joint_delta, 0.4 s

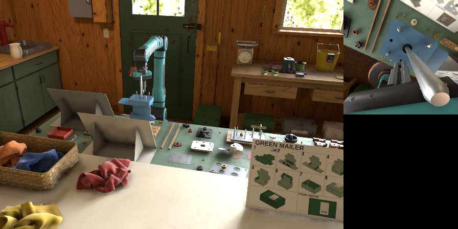R joints -3 -11 103 3 84 143, 555 35 286, 7 5 -100, 64 -77 0, 6. Base. Camera 2351 628 967, -89 -20 -41, -22 97 2

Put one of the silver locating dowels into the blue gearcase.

R500500506500494500494 B500500500
